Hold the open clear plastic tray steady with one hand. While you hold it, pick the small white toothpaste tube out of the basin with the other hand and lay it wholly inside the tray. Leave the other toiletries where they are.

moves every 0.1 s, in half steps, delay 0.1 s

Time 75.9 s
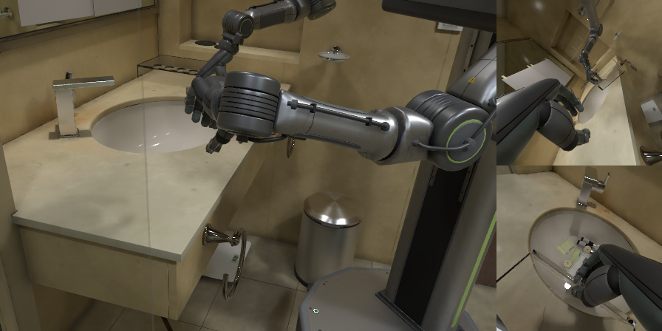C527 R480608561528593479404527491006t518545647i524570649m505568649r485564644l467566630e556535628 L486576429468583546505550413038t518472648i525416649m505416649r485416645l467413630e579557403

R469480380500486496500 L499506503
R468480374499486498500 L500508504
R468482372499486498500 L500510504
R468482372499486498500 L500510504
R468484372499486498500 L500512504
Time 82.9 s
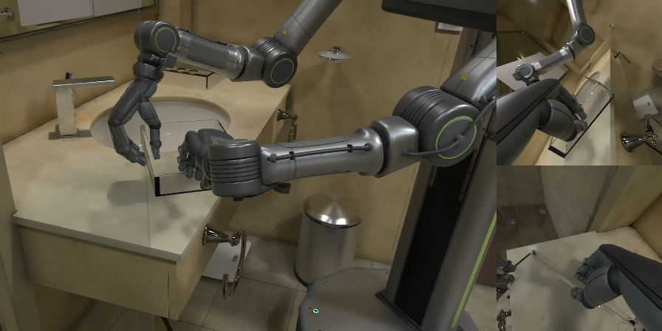C527 R450602455536593492416528453011t519542648i525572649m505569649r485566644l467568630e517563524 L483602433468583545505549413000t519455648i525435649m505438648r485439645l467439630e576556406

Rt500489500i500508500m500508500r500510500l500512500
Rt499492500i500505500r500510500 Lt501468486i499518493m500506497r501507497
Rt499497500m499503500l500506500
hold
R504496500t500499500i500501500m500502500r500502500l500502500 Lt501467485i497516493r502509495
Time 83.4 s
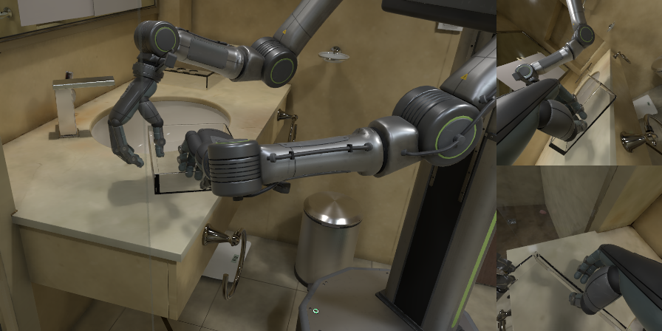C527 R450602455536593492416529453029t518532648i525579649m505578649r485579644l467581630e517563524 L483602433468584545505549413001t518455648i526436649m505437649r485437646l467439630e576556406

R503484501t500496500i500504500m500506500r500505500l500505500
R500470500t500492500i500508500m500509500r500508500l500508500
R496450500l500507500
R494438501t500496500
R490438502
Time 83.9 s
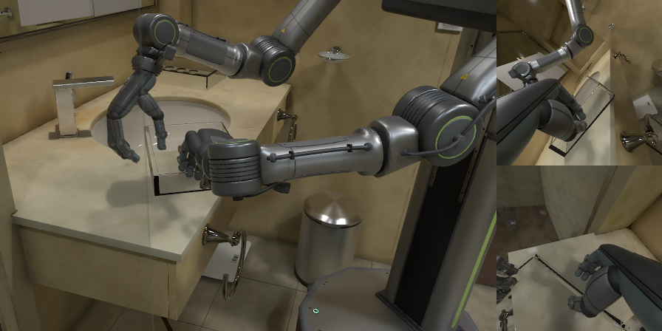C527 R449597455536593491416528453044t518525648i525587649m505587649r485587644l467589630e516563524 L483602433468584545505549413001t518455648i523436649m504438649r485438645l467439630e576556406

R491448504
R495466503
hold
hold
L506494499
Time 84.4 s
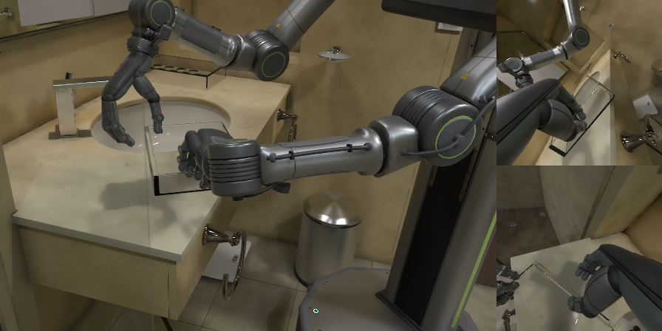C527 R447589456536593492416528453045t518524648i525587649m505587649r485588644l467590630e512559525 L483602433468584545505549413001t518455648i523436649m504438649r485438645l467439630e576556406

hold
hold
hold
Rt500499501i499502501m500499500
Rt500491502i498511502m500490496r500494498l500499500
Rt500478502i496521502m501474476r501475484l503482495
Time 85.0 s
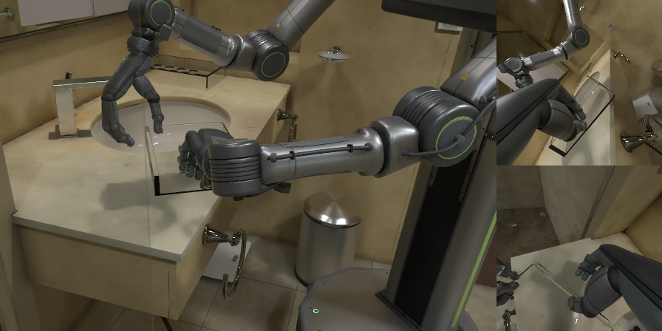C527 R447589455536593492416529453047t517523648i525589650m505587649r485587644l467590630e512559525 L483602433468584545505549413001t518455648i523436649m504438649r485438645l467439630e577556406

Rt501472500i495529499m502467453r503462460l507461477
Rt500473497i495525497m502477448r503469443l507461456
Rm502492467r502488456l506477452
Rt500492498m501499487r501499477l502495466
Rm500500496l500500485
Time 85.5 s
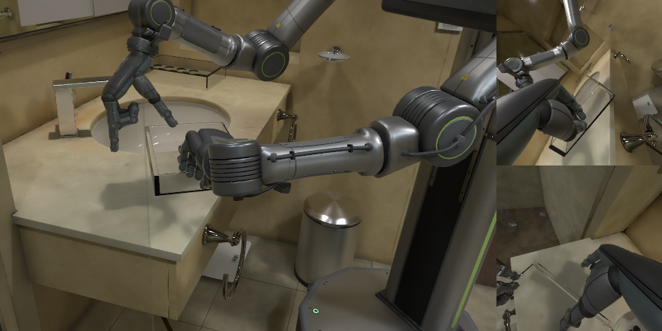C527 R447589456536593492416528453081t518488647i518622649m508552590r488548582l475545577e512559525 L483602433468584545505549413001t518455648i523436649m504438649r485438645l467439630e577556406

Rr500500497l500501496
R502496504501500502500t500502501i500498501l500500498
R500490515500500509500t500505501i500494501
R500482533499498518500t500508501i500491501r500500499
R499472555496498530500t500511501i500490500
R498466572495498537500t500509500i500490499
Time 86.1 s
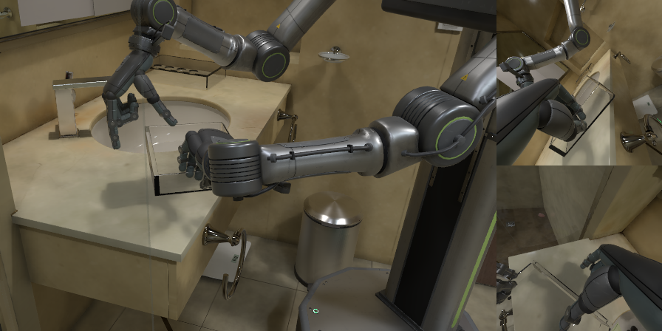C527 R447589458533594492415525453074t518491648i518615650m507552588r488548579l475546571e513561527 L483602432468584545505549413001t518455648i523436649m504438649r485438645l467439630e577556406

R498462587495498542500t500506500i500490499
R497462594497496546500i500490500
R496464601499496547500t500502498i500490500
R496470607499496547500t500505499i500490500
R496480616501496546500t500509500i500490500
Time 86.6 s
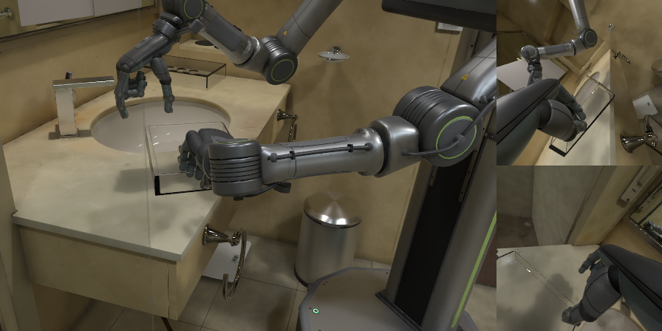C527 R444581477500599490413495451054t518503648i518597649m507552588r488548579l475546571e523568550 L483602433468584545505549413001t518455648i523436649m504438649r485438645l467439630e577556406

R495492623502494543500t500510500i500495500 Lt501468485i501515494m501506497r501509495
R497510627505494540500t500511500i500495500
R497528627505494535500t500511500i500496500
R498544624507496530500t500511500
R498554620509496524500t500504500i500495500l500500499
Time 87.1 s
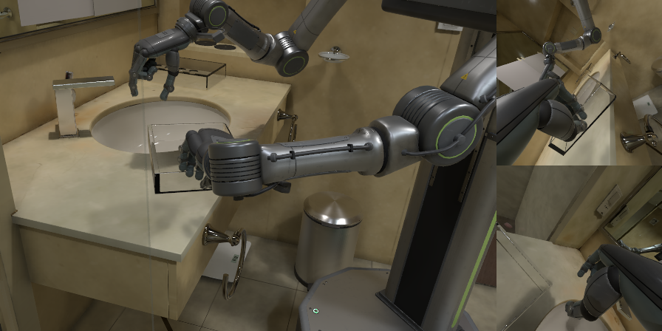C527 R441581500474596491419474447036t518516648i518588649m507552588r488548579l475546571e533567574 L483602433468583545505549413001t518455648i526436649m505437649r485437645l467439630e576556406

R498562615508498518500t501514498i501484497m500500497r500500497l500501498
R498570611510498513500t500501500i499500500m500500501r499500500l500501500
R499574608510498508500t500501500i500502500m500500501r500500501l500500501
R498578606513500505500i499509501
R497580603514500502500
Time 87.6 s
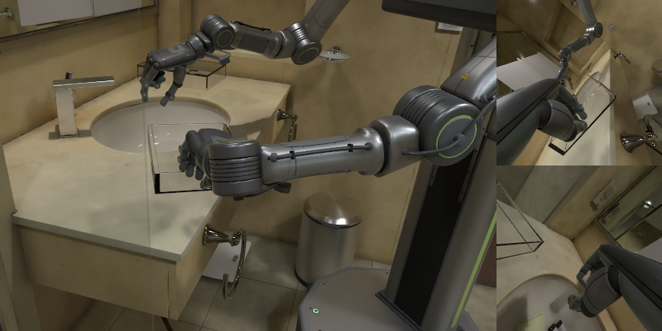C527 R440594524463593497424467443024t518526648i518583649m507551588r488548578l475547571e545563595 L483602433468584545505549413001t518455648i526436649m505437649r485438645l467439630e576556406

R498582600514502498500 Li498514495r502510494
R497584598517502494500
R496584597518504492500
R494586593521504488500
R495588590522506486500
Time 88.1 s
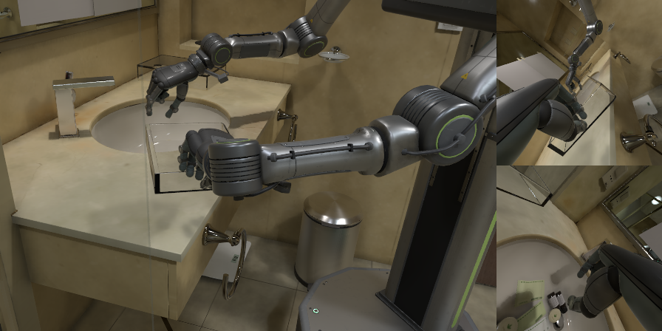C527 R439612546464593507423475441026t518525648i518587649m507551588r488548579l475546571e549559602 L483602433468584545505549413001t518455648i526435649m505438649r485438644l467439630e576556406

R494590587523506483500
R493592585524508480500
R490596579525508478500
R489600573525508478500
R492606565526506479500
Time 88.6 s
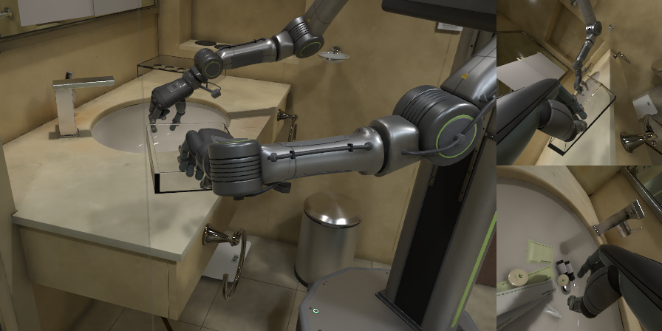C527 R437632565477595523419495442026t518525648i518587649m507551588r488548579l475546571e546560600 L483602433468584545505549413001t518455648i526435649m505438649r485438644l467439630e576556406

R492604554521504484500
R491592537515502489500
R490574522
R493544510 Li498516493m500505497
hold
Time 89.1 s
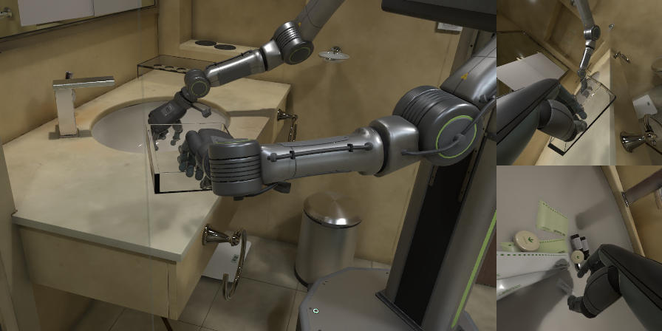C527 R435653576490593536418512445026t518525648i518587649m507551588r488548579l475546571e536563588 L483602433468584545505549413001t518455648i526435649m505438649r485438644l467439630e576556406

hold
hold
R502498499i500501500
R495508504500502500500t500504500i500498500
R486518508i500496500
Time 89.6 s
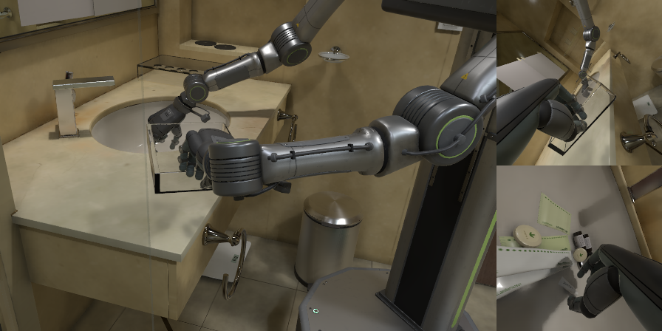C527 R435656577489593536418512445026t518525648i518587649m507551588r488548579l475546571e535563586 L483602433468584545505549413001t518455648i526436649m505437649r485438644l467439630e577556406

R482528513t500504500
R480532514500502500500t500503500i500496500
R486530513t499503500i499496500
R492524510501502502500
R497518508501502502500t500502500i500498500m500500499r500500498l500500499
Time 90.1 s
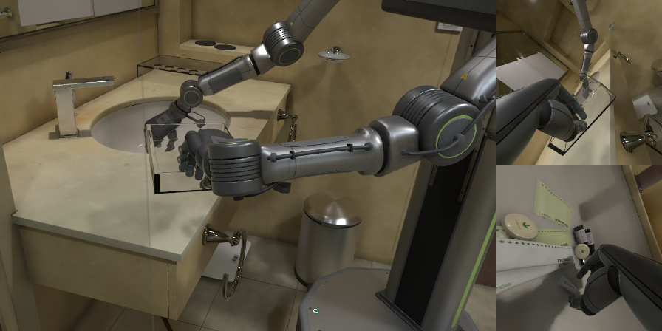C527 R431662579491593536417513446019t518530648i518582649m507551588r488548579l475546571e528562580 L483602433468584545505549413001t518455648i526436649m505437648r485438644l467439630e576556406

R500516504t500499500m500501500r499500500
R501508502500502500500t501500500i500498500
Rt500502500i500497500m500500499r500500498l501500498
Rt500499500i499501500m500500501r501500500l501500500 Lt502468486
Rt500502500i500498500m500500499r500500499l501500499
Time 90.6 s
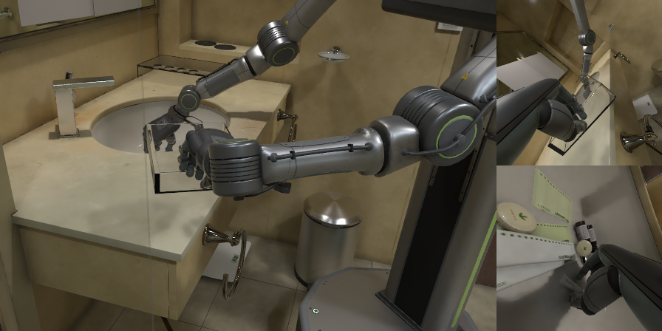C527 R430665580490593536416512447016t518531648i518579649m507552587r488548578l474546570e524561576 L483602432468584545505549413001t518455648i526436649m505437648r485438644l467439630e577556406

Rt500502500i500497500m500500498r500501498l500501499
Ri500497500m500500497l500501498
Rt500502500m500500497r500501497l500501498
Rt500502500i500497500m500500497l500500498
Rt500502500r500500498
Rt500502500i501497500
Rt500502500i501497499
